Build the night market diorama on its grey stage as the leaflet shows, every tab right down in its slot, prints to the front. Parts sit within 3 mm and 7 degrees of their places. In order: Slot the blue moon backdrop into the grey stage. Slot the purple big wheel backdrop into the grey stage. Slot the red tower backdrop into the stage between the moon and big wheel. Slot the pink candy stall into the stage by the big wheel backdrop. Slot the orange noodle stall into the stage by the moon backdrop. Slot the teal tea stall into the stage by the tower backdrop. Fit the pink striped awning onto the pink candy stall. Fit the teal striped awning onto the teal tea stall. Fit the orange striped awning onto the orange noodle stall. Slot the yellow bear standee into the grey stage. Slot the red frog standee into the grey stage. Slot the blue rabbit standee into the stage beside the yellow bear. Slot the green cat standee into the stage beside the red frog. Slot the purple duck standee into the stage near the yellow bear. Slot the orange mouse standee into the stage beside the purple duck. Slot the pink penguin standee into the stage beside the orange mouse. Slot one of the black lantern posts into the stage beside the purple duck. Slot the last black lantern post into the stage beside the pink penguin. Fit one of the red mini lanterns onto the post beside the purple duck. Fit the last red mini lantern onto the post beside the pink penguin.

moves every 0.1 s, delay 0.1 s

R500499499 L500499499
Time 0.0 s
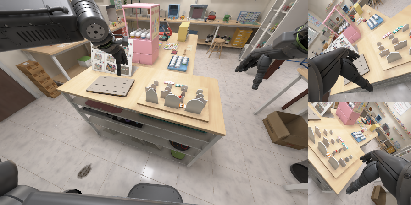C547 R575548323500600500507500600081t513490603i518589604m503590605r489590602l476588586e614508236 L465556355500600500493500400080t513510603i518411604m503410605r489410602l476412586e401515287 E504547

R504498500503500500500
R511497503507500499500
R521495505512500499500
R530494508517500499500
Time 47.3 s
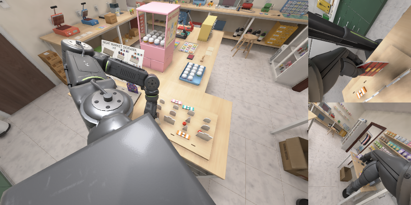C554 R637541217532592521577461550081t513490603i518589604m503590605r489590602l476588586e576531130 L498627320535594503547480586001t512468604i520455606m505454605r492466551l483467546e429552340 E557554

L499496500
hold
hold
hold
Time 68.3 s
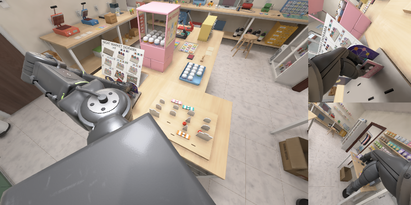C554 R637541217532592521577461550081t513490603i518589604m503590605r489590602l476588586e576531130 L452644382479595524476518405005t512472605i520455605m505453605r491465549l482466545e411553321 E557554

L500479498504501498500t501511500i500485500m500488500
L501472497501505500500t501508500m500489501l500500501
L503470495500511501500r500500502l500500501
L508474490500521502500l500500501
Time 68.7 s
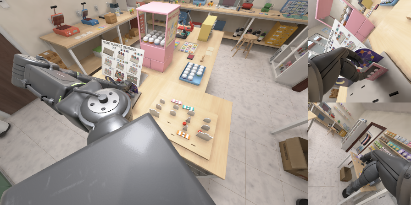C554 R637541217532592521577461550081t513490603i518589604m503590605r489590602l476588586e576531130 L453636381482594529472523407029t513482605i520440605m505440605r491465551l481466546e407550315 E557554

L513481486499531502500l500500501
L517488482499538503500r500500502l501500501
L518494480499542503500l501500501
L519497479499543504500l500500501
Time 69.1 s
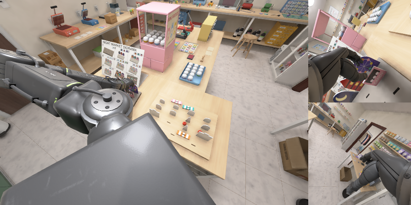C554 R637541217532592521577461550081t513490603i518589604m503590605r489590602l476588586e576531130 L458631377491594533439521424030t513482605i520440605m505440606r491465553l482466547e405545310 E557554

L519499479500544504500r500500501l500500501
L519499479500544504500m501500500l500500501
L519499479500544503500
L519499479501544503500r500501501l500500501
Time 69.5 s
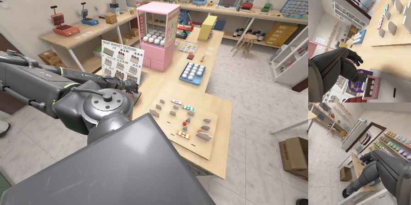C554 R637541217532592521577461550081t513490603i518589604m503590605r489590602l476588586e576531130 L465631370503594535409517462030t513482605i520440605m505440606r491465554l482466549e404544307 E557554

L519500479501545503500
L520500480502545503500
L520499480502545503500l501500501e506510515
L520499481503544503500e508511518
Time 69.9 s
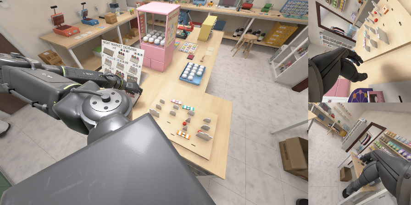C554 R637541217532592521577461550081t513490603i518589604m503590605r489590602l476588586e576531130 L472630364517593532402514510030t513482605i520440605m506440606r491466555l482466549e405547310 E557554

L520499481503544503500
L520499481503544502500l500501500
L520499481503544501500
L520499481503544501500
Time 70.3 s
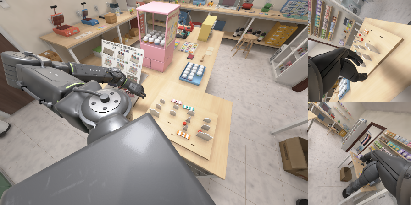C554 R637541217532592521577461550081t513490603i518589604m503590605r489590602l476588586e576531130 L479630357528593525418510556030t513482605i520440605m506440606r491466555l482467550e408549317 E557554

L520499481504544501500e520505531
L521499481504544500500e522506531
L521499481504544499500e524507531
L521499481503544499500e527506531
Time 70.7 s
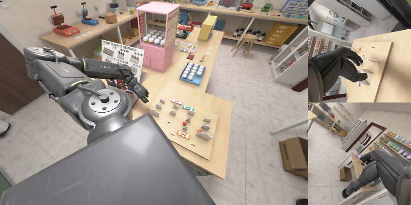C554 R637541217532592521577461550081t513490603i518589604m503590605r489590602l476588586e576531130 L486630351537592512454506589030t513482605i520440605m506440606r491466555l482467550e415551326 E557554

L521499481503544499500e529506531
L521499482503544498500
L521500482503544498500
L521502482503543498500
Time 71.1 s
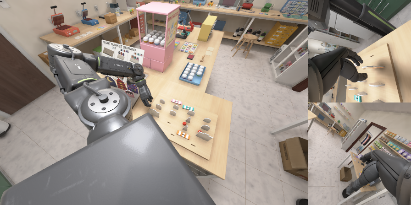C554 R637541217532592521577461550081t513490603i518589604m503590605r489590602l476588586e576531130 L492630345541591498496504600030t513482605i520440605m506440606r491466555l482467550e422553334 E557554

L520506482502541498500
L515509486502533498500
L510510490501524498500
L505509494501514499500
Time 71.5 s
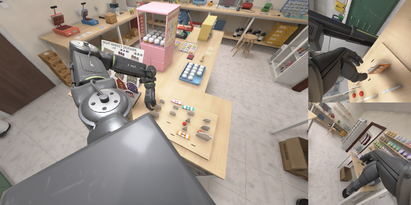C554 R637541217532592521577462550081t513490603i518589604m503590605r489590602l476588586e576531130 L498632339539590482541500591030t513482605i520440605m506440606r491466555l482467550e435554344 E557554

L502507497500508499500
hold
L500502499
hold
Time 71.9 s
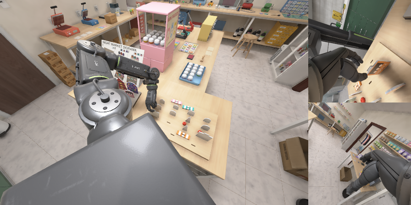C554 R637541217532592521577461550081t513490603i518589604m503590605r489590602l476588586e576532130 L499634339538590479547500588030t513482605i520440605m506440606r491466555l482467550e438555346 E557554

hold
hold
L499505500t500497500i500503500m500504500
L499510500t500494500i500506500m500506500
L499518500m500506500
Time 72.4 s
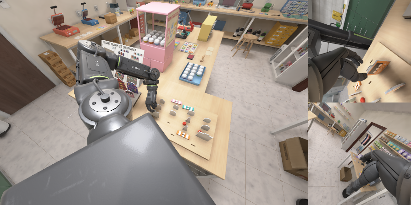C554 R637541217532592521577461550081t513490603i518589604m503590605r489590602l476588586e576532130 L499636339538590479547500588024t513480605i520442606m506443606r491466555l482467550e438555346 E557554

L499523499t500495500i500506500m500506500
L499524499t500496500i500506500m500506500
L499521499t500496500i500506500m500506500
L499514499t500495500i500506500m500506500
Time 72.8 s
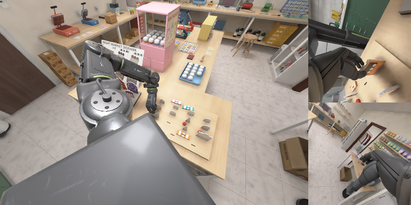C554 R637541217532592521577461550081t513490603i518589604m503590605r489590602l476588586e576531130 L499643338538590479547501588011t513474605i520450606m506450606r491466555l482467550e442557348 E557554

L499508499t500495500i500506500m500506500
Lt500495500i500506500m500506500
Lt500495499i500505499m500505499
L499498500t500498499i499503499m499502499
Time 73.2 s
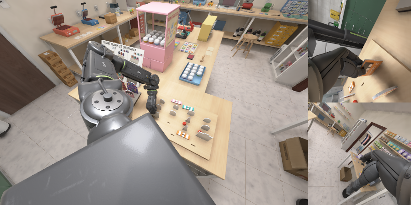C554 R637541217532592521577461550081t513490603i518589604m503590605r489590602l476588586e576532130 L499645338538590479547500588001t513470605i521456606m506456606r491466555l482467550e443558348 E557554

L499496500t500494498i499503499m499503498r500500499
L499492500t500493498i499503499m499503498r500500497l501500498
L499489499
L499486499
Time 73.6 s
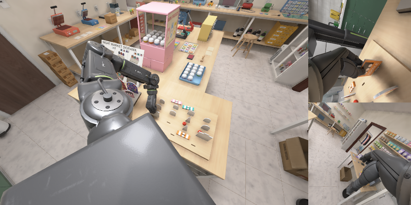C554 R637541217532592521577461550081t513490603i518589604m503590605r489590602l476588586e576531130 L499643339538590479547500588001t513470605i520456606m505456606r491466553l482467548e442557348 E557554

L500484499t501493498r500500498l500500498
L500483499
L499484499
L500487500r500499498l500499499
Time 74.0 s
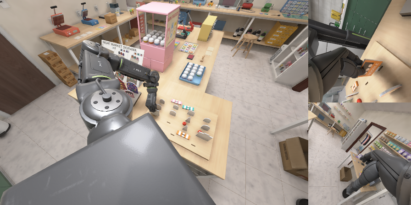C554 R637541217532592521577461550081t513490603i518589604m503590605r489590602l476588586e576531130 L499638339538590479547500588001t513469605i520456606m505456606r492466551l482467546e439556346 E557554

L500490499
hold
L499496499
hold
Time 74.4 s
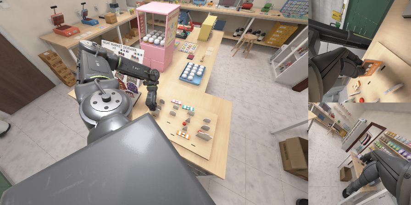C554 R637541217532592521577461550081t513490603i518589604m503590605r489590602l476588586e576531130 L499636338538590479547500588001t513469605i520456606m505456606r492465550l482466546e438555346 E557554

hold
hold
L497494499500497500500
L495489498500494500500
L490487498500489500500
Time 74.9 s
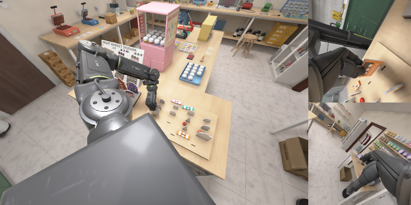C554 R637541217532592521577461550081t513490603i518589604m503590605r489590602l476588586e576531130 L499635338539590480546500589001t513469605i520456606m505456606r492465550l482466546e436555345 E557554

L485488498500484500500
L476491498500474500500e462495471
L468494499500466500500e453493461
L463497498500460500500e449493453
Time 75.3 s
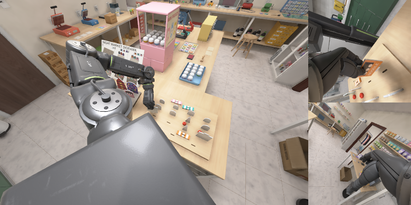C554 R637541217532592521577462550081t513490603i518589604m503590605r489590602l476588586e576531130 L494631338542590489527500596000t513469605i520456606m505456606r492465550l482466546e425553337 E557554

L461499498499458500500e450492448
L460500499499457500500
L460500500499456499500
L460501501499456499500
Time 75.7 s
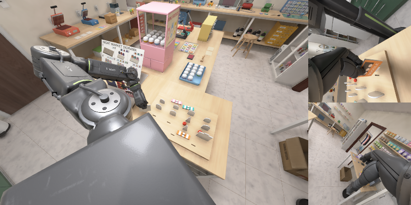C554 R637541217532592521577461550081t513490603i518589604m503590605r489590602l476588586e576531130 L482631339542590508480501598000t513469605i520456606m505456606r492465550l482466546e410550320 E557554

L460501503500456500500e471491442
L460501505500457500500e476494443
L460500506500457500500e482490448
L460500508499457499500e489481459
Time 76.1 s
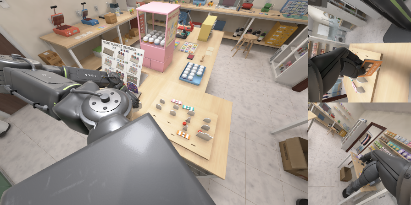C554 R637541217532592521577461550081t513490603i518589604m503590605r489590602l476588586e576531130 L468631341534590527436501577000t513469604i520456606m505456606r492465550l482466546e402547302 E557554

L460500511500456500500e494475468
L459501514500456500500e497477474
L459501518500456500500e497482475
L458502521500456500500e497491476
